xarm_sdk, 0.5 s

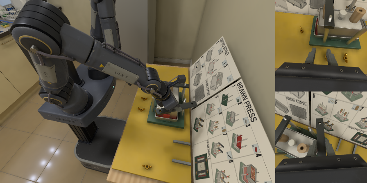R 566 -117 176, 51 28 -81, 47 -88 -1, 26. L 377 69 100, 71 1 -71, 1 -100 0, 34. Base. Camera 514 -541 665, -20 69 -70, 97 24 -5
right.set_servo_cartesian([565.7, -116.8, 175.6, -179.4, -35.6, 27.5])
right.set_gripper_position(198)
left.set_servo_cartesian([376.7, 68.6, 100.1, 179.8, -45.1, 0.8])
left.set_gripper_position(260)
base.move(0.0, 0.0, 0.0)

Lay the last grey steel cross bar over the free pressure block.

right.set_servo_cartesian([542.5, -79.9, 197.6, -179.4, -35.6, 11.2])
right.set_gripper_position(0)
left.set_servo_cartesian([376.8, 68.4, 100.1, 179.8, -45.1, 0.8])
base.move(0.0, -0.1, 0.0)
